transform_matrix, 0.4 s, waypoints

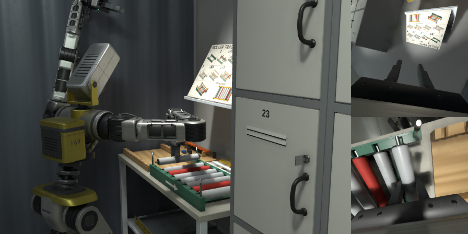R 354 -253 72, 0 0 -100, 43 90 0, 31. L 312 43 757, 40 -87 -28, 88 45 -13, 41. Camera -980 -1346 551, 76 62 -16, 63 -78 -1
right matrix: -0.905 0.426 0.001 0.354 0.426 0.905 0.003 -0.253 0.000 0.003 -1.000 0.072; gripper: 0.031
left matrix: -0.241 0.883 0.404 0.312 0.198 0.452 -0.870 0.043 -0.950 -0.129 -0.284 0.757; gripper: 0.041

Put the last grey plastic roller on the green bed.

right matrix: -0.905 0.426 0.002 0.354 0.426 0.905 0.003 -0.253 0.000 0.004 -1.000 0.054; gripper: 0.000
